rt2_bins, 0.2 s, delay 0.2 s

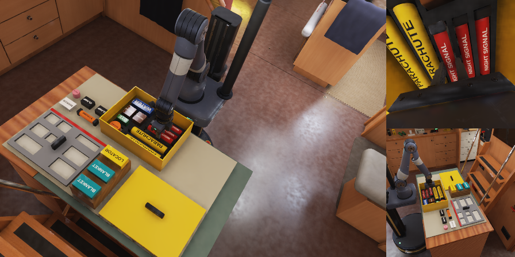R 333 21 66, 0 0 -100, -100 0 0, 25. Base. Camera 985 354 1191, -56 -16 -81, -52 83 19

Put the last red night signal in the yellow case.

0 128 128 124 128 128 128 210 128 128 128
